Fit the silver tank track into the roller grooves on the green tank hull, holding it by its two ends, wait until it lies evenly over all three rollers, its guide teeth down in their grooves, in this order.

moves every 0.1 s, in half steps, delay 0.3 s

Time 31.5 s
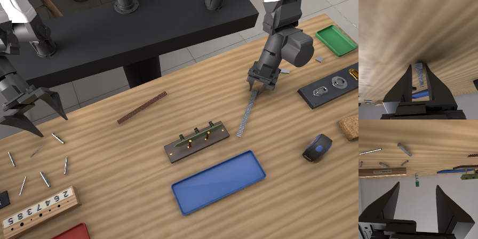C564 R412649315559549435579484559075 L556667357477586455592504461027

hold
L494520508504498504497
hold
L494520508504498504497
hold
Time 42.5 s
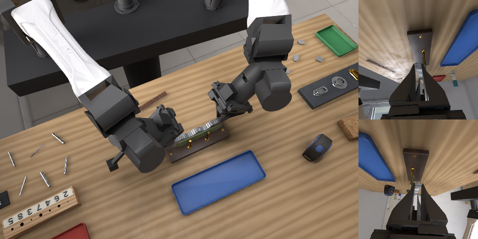C564 R492649308563571532456499590014 L524648324442577473545502411014

R502492490 L506488490484500508500
R506488498494502494500 L506490492
R512486508498500492500 L506488492486500506500
R512482508498498492500 L504480492
R512474506 L504476490488500504500
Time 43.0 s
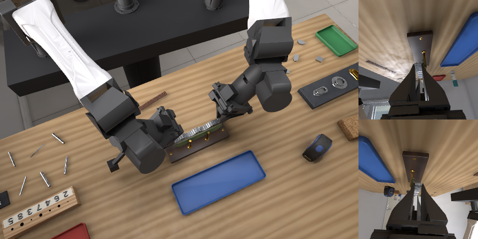C564 R492650308563570532456499590014 L524650324441575472545502411014

R510470504
hold
R510470504498500492500
hold
hold
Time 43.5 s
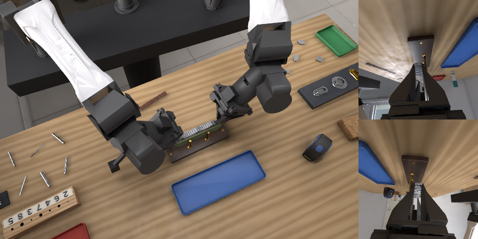C564 R492652308563570532455499589014 L525652324440574471545502411014

R504484502500500496510 L502486496494500502505
R500496500500500500505 L500496500500500500500
R500498498 L502500500
R502498496
hold
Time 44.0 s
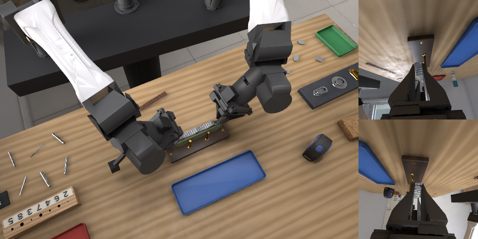C564 R492653309563570533455499589022 L524652325439574471545502411019

hold
hold
hold
hold
R482476488494498504500 L524480510500500492500
